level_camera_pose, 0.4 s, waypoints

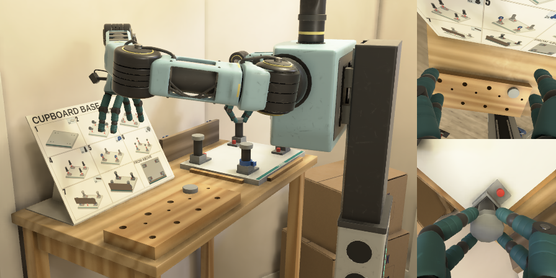R 118 426 1818, 1 100 0, -98 1 -22, 19, tips 19 -17 130, 19 19 130, -19 21 131, -19 -19 130. L -228 304 1252, 0 100 0, 40 0 92, 112, tips 19 66 131, 19 -66 131, -19 -66 131, -19 66 131. Base. Camera 512, 0 27 96, 100 0 0
R530607705501600500402501478019t500500500i500500500m500500500r500500500 L443576563500600500540500592112t500500500i500500500m500500500r500500500 B500500500

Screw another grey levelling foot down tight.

R529607704500600500401500489005t499507498i501488496m501486495r501512496
